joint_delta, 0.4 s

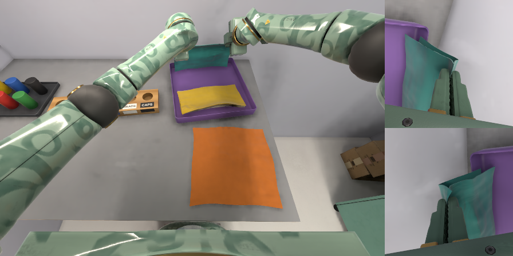R joints 105 16 -116 54 -121 36 -48, 805 -147 924, 76 12 -63, -62 -12 -77, 2. L joints 78 -2 -54 52 31 -82 -11, 772 55 925, 77 12 -63, 62 10 78, 2. Torso joints 249. Base. Head 0 57. Camera 175 0 1269, 54 0 -84, 0 -100 0

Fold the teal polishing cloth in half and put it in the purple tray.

R499527484567468523541498 L455511512555517447522498 B500500500
